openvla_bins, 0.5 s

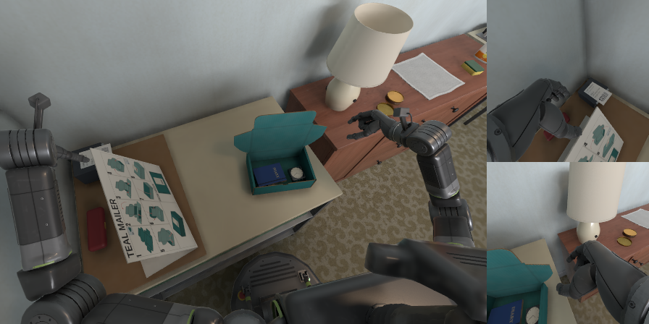R 370 -115 757, -64 21 73, 28 -83 49, 34, tips 15 13 124, 15 80 126, 6 44 74, -10 40 66, -22 39 59. L -469 -6 590, 7 15 99, 100 -2 -7, 74, tips 15 -2 125, 21 -91 126, 4 -91 125, -13 -92 122, -27 -93 108. Base. Camera 1629, 4 -49 -87

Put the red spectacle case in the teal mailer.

128 128 128 128 128 128 89 128 128 128 128 128 128 128 128 128 128 128 128 128 128 128 103 205 178 114 115 103 196 128 128 128 128 128 128 128 128 128 128 128 128 128 128 128 128 128 128
